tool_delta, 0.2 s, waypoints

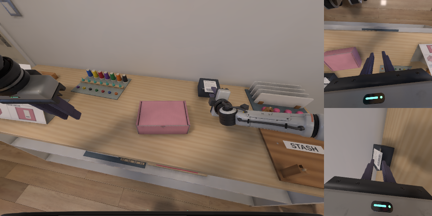R 290 446 513, 15 34 93, -6 94 -33, 30. L -300 306 238, 0 97 26, -100 0 0, 30. Base. Head 0 49. Camera 539, 0 75 66, 100 0 0

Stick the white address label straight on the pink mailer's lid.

R499502519507500500500 L500500500 B500500500 E499500
